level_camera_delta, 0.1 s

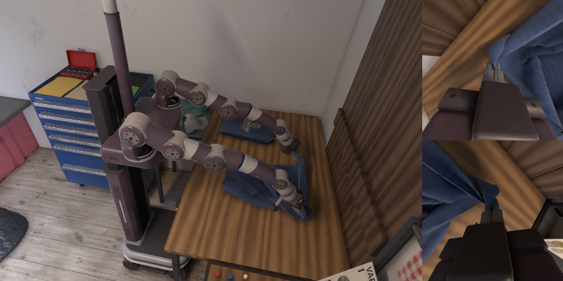R 426 976 706, 56 82 -10, 50 -43 -75, 6. L 496 979 1061, 56 82 -11, -74 44 -51, 4. Base. Camera 1865, 2 64 77, 100 -3 0

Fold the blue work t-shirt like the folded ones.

R500500501500500500538 L500500500500500500538 B500500500
